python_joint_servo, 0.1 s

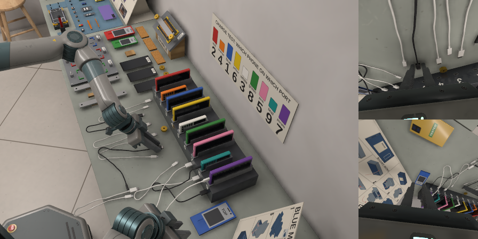R joints 97 81 -99 118 -103 58 -155, 593 -452 210, 51 14 -85, -26 96 0, 25. L joints 78 18 -105 99 -139 66 -97, 673 -12 17, 52 -13 -84, 24 97 0, 25. Torso joints 742. Base. Camera 435 -801 1122, 26 60 -75, 92 -40 0
right.servo_j([1.700, 1.421, -1.729, 2.052, -1.791, 1.016, -2.711])
right.gripper.move(0.025)
left.servo_j([1.354, 0.310, -1.833, 1.731, -2.434, 1.156, -1.688])
left.gripper.move(0.025)
torso.move(0.742)
base.move(0.000, 0.000, 0.000)

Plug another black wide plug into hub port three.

right.servo_j([1.699, 1.420, -1.729, 2.051, -1.790, 1.016, -2.711])
left.servo_j([1.351, 0.307, -1.834, 1.726, -2.435, 1.155, -1.688])
left.gripper.move(0.000)
